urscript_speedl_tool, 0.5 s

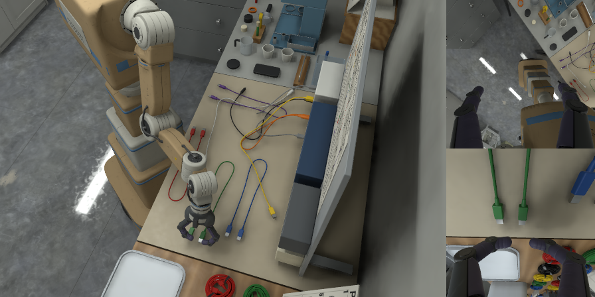R -112 1143 438, -13 93 -35, 94 0 -33, 27, tips 0 -22 130, 0 21 130. L -208 621 1438, 0 100 0, 57 0 -82, 126, tips 0 75 146, 0 -74 147. Base. Camera 1177, -2 82 57, 100 3 0

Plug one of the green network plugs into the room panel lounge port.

speedl(in_tool([0.001, 0.001, 0.026, 0.01, 0.00, 0.02]), a=5) # right
rq_move(202) # right
set_thumb([0.000, 0.000, 0.000]) # right
set_index([0.000, 0.000, 0.000]) # right
speedl(in_tool([0.000, 0.000, 0.000, 0.00, 0.00, 0.00]), a=5) # left
rq_move(0) # left
set_thumb([0.000, 0.000, 0.000]) # left
set_index([0.000, 0.000, 0.000]) # left
set_base([0.000, 0.000, 0.000])
